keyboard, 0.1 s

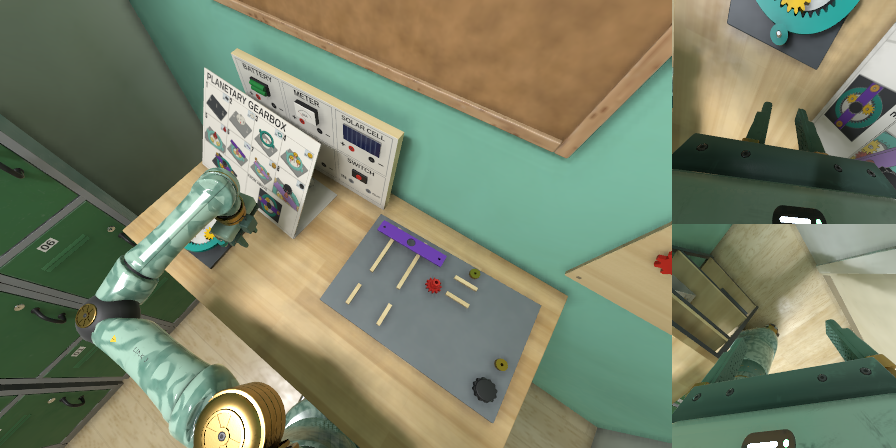R 497 589 -454, 0 100 0, 46 0 -89, 110. L -253 687 314, -1 100 0, 40 1 91, 34. Camera 776, -4 89 45, 100 4 0

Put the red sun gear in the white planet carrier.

L> d24 f1 s5
